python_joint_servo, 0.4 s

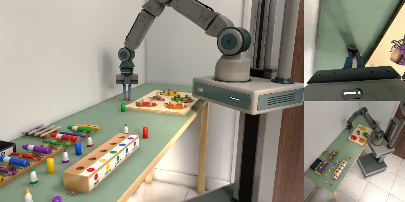R joints 66 52 8 97 -12 31 64, 327 -466 25, 0 0 -100, -91 42 0, 11. Torso joints 535. Base. Camera 982 878 369, -50 -83 -24, -86 51 1
arm.servo_j([1.150, 0.914, 0.139, 1.691, -0.213, 0.547, 1.117])
arm.gripper.move(0.011)
torso.move(0.535)
base.move(0.000, 0.000, 0.000)

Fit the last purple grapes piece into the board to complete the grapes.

arm.servo_j([1.162, 0.872, 0.151, 1.709, -0.216, 0.572, 1.086])
arm.gripper.move(0.000)
